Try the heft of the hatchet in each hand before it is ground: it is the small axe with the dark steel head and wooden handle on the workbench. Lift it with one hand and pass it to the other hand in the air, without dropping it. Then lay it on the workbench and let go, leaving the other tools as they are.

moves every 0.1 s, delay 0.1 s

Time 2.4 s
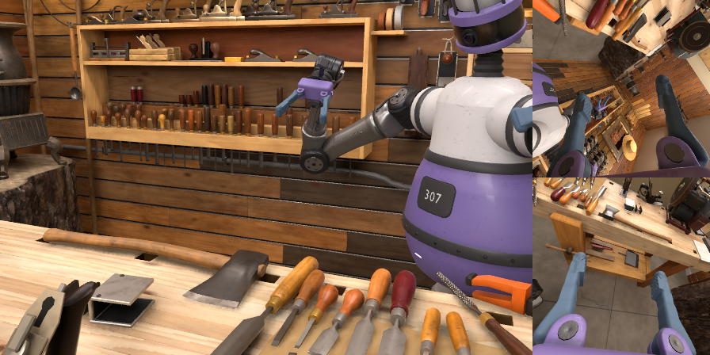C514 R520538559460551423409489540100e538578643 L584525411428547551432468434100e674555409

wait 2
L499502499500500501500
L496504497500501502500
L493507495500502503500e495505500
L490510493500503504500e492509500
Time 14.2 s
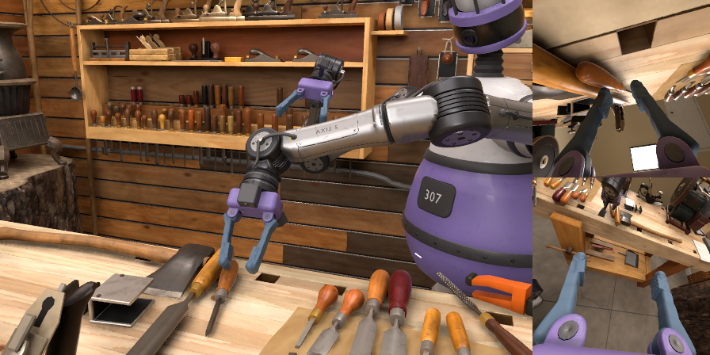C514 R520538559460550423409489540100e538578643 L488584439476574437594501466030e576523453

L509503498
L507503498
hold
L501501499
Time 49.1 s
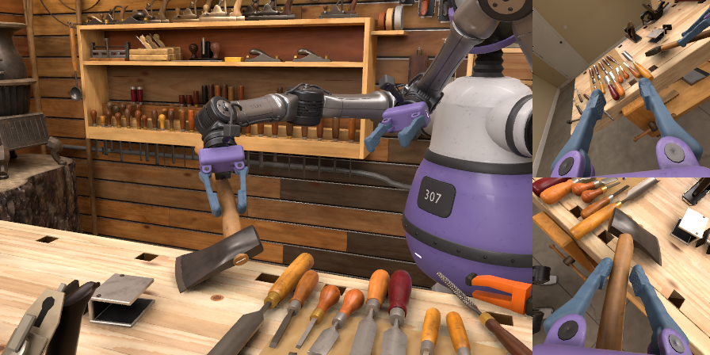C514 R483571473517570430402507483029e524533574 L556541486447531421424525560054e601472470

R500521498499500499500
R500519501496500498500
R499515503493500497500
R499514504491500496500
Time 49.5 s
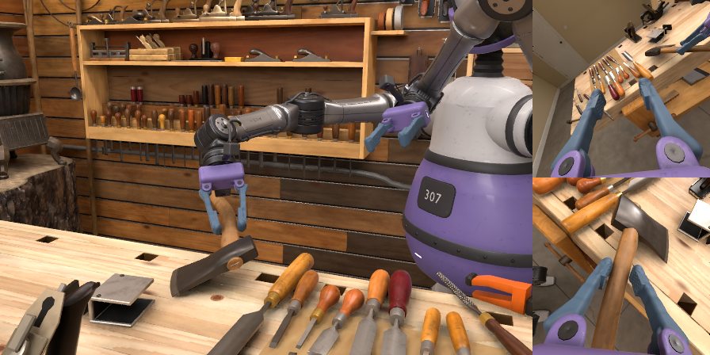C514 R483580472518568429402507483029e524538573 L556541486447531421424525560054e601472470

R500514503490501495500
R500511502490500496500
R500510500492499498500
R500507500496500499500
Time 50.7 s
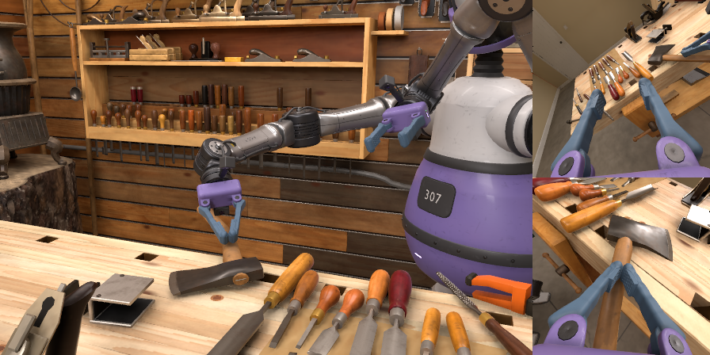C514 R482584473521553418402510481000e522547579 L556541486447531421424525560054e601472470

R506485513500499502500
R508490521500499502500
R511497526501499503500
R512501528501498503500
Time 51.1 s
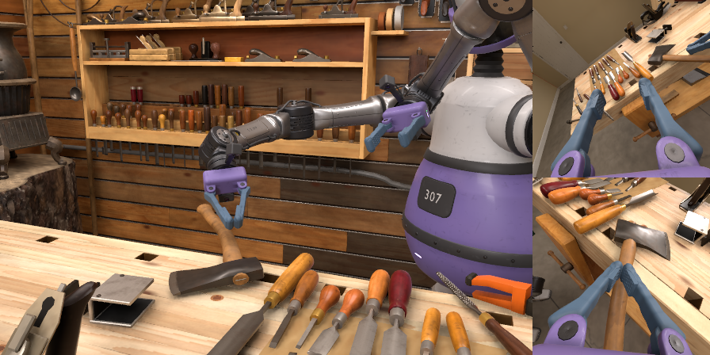C514 R485579480520554419402507480000e519544589 L556541486447531421424525560054e601472470

R512502528501498503500
R511502528500498503500
R510504527500498503500
R506514520501499503500
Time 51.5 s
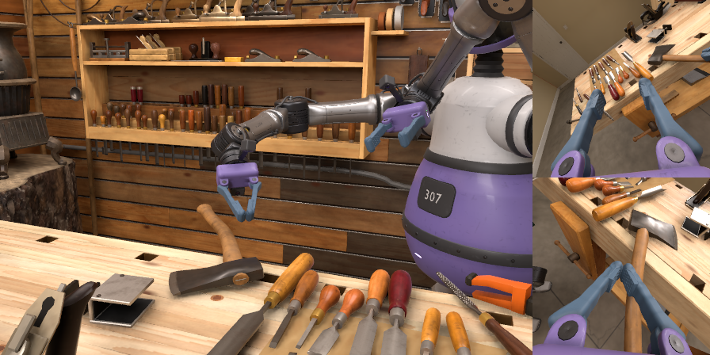C514 R490580492519556419402502478000e517542605 L556541486447531421424525560054e601472470

R501522510501499502500
R499521504
R497515501500500500500
R495507500500502500500
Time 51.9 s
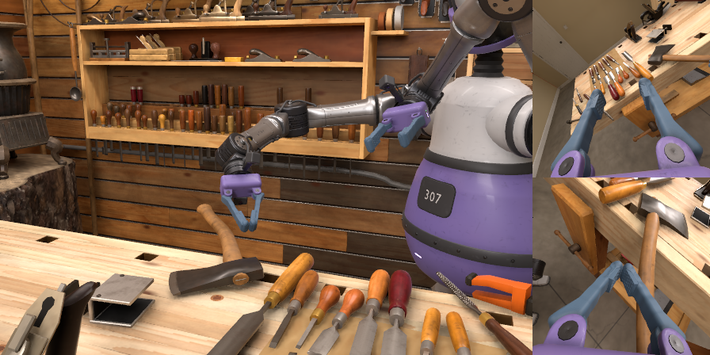C514 R490588497519557420403500477000e517546611 L556541486447531421424525560054e601472470

R492502499500506500500
R486500499500511500500
R481499499500514500500
R479499498498516500500e499489502
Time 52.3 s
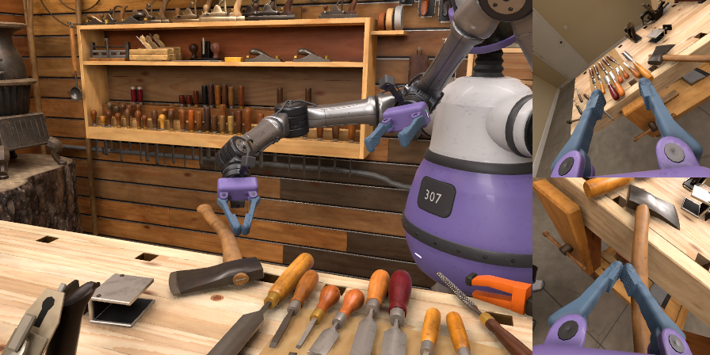C514 R486589496509557419401500489000e517546611 L556541486447531421424525560054e601472470

R478500497496517500500
R479501497494517501500
R482500497491515502500
R484499497490515502500
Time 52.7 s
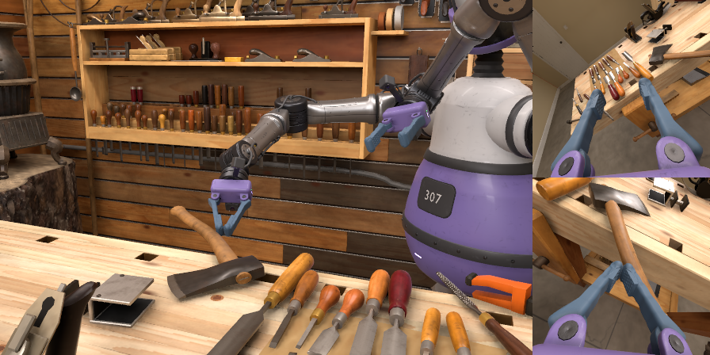C514 R477589495488551415401499514000e517542612 L556541486447531421424525560054e602472470

R485499496490515502500
R486499495490514503500
R486500496490514503500
R486499497490515504500
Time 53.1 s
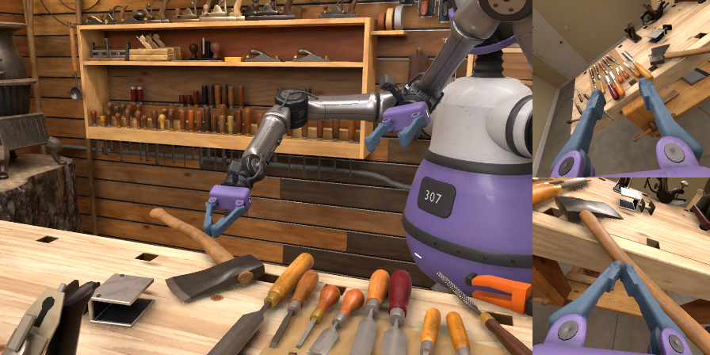C514 R470589493467537413406500535000e517538610 L556541486447531421424525560054e602472470

R485499498491516505500e501485476
R484499498492516505500e501498480
R484500497494516504500e501504480
R484500496497517503500e502503478
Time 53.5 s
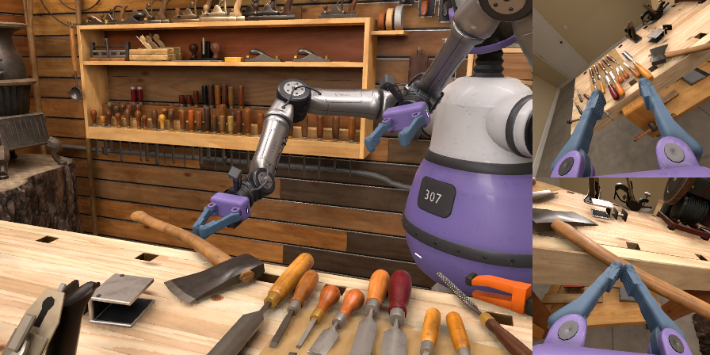C514 R464589492445522419417500556000e517532601 L556541486447531421424525560054e602472470

R485500495499518501500e503503479
R484500494500517500500e503508479
R481500492500514500500e503513480
R478501487500508500500e504517479
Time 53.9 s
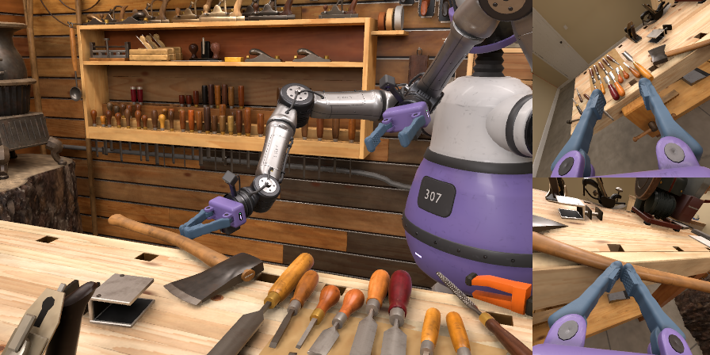C514 R456588490427520435434500575000e518534591 L556541486447531421424525560054e601472470

R476501484
R478501483
R481499484
R488501488
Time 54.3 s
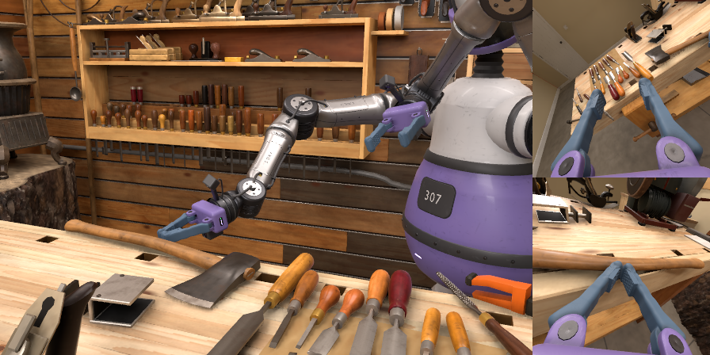C514 R447588483424520439437500578000e520540582 L556541486447531421424525560054e602472470

R492501492
R497500496
hold
hold
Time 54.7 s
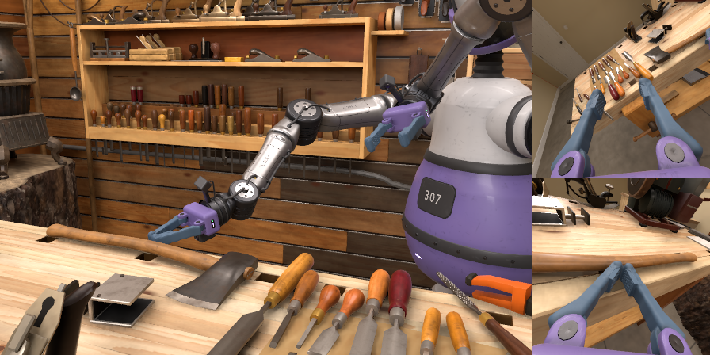C514 R444588480424520439437500578000e522543577 L556541486447531421424525560054e602472470

hold
R504499503502500498500
R509497507503500496500
R515490513505500494500e493473519 Le499500500
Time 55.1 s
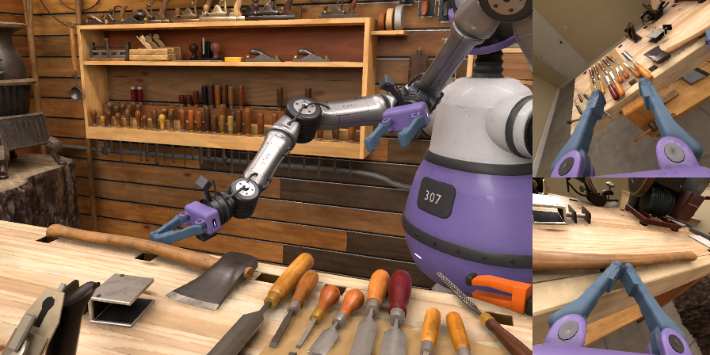C514 R445588481424523439437500578000e522542578 L556541486447531421424525560054e602472470

R520484518507500491540e494462525
R523474520509500488540e497452523
R524467520511500487540e503446521
R522467517510500488540e506453518
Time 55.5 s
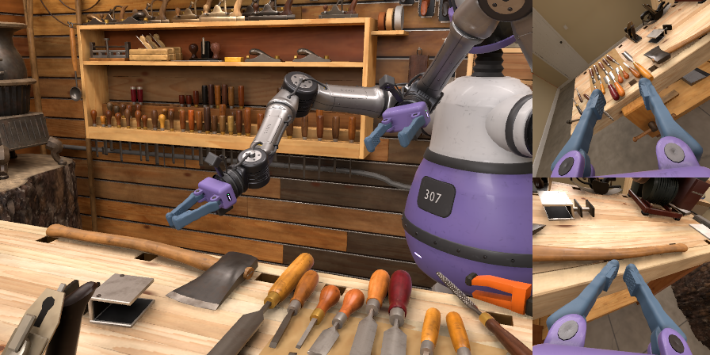C514 R454579489428540443437500578021e520526587 L556541486447531421424525560054e601472470

R519472514509500489540e506466515
R513480510507500491540e505479511
R508487506504500495536e503488506
R504494502502500498500e501496503
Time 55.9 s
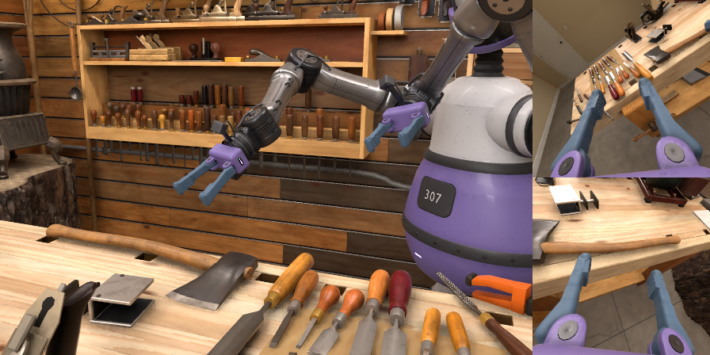C514 R461569495435556448437500578097e522511594 L556541486447531421424525560054e601472470

R501498500501500499500e501498502
hold
hold
R500500500
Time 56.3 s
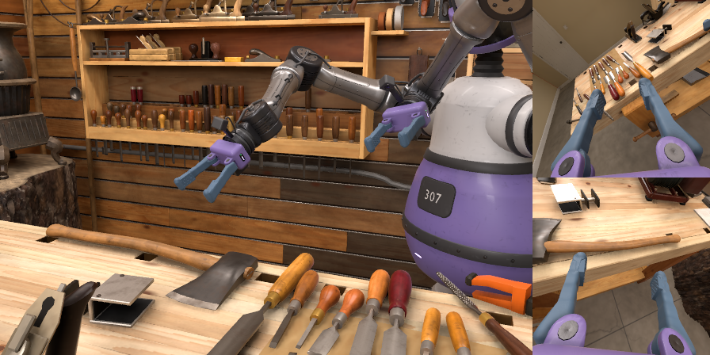C514 R462568495436557449437500578100e522510595 L556541486447531421424525560054e601472470

hold
hold
hold
hold
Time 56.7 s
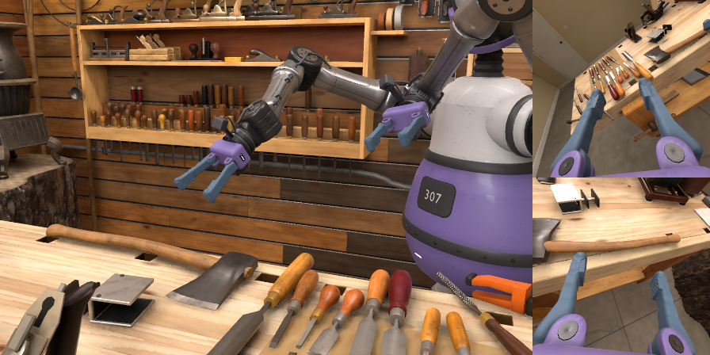C514 R462568495436557449437500578100e522510595 L556541486447531421424525560054e601472470

hold
hold
hold
hold
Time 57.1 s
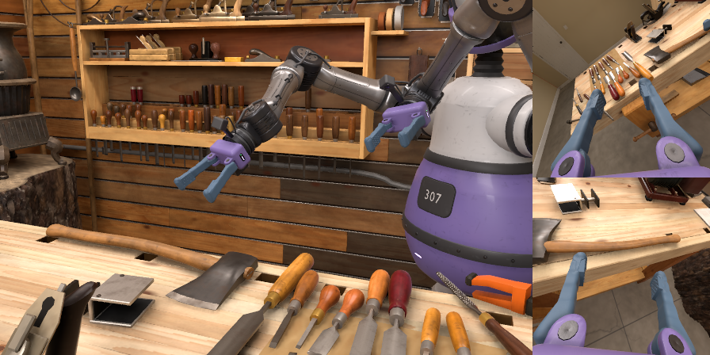C514 R462568495436557449437500578100e522510595 L556541486447531421424525560054e601472470

done
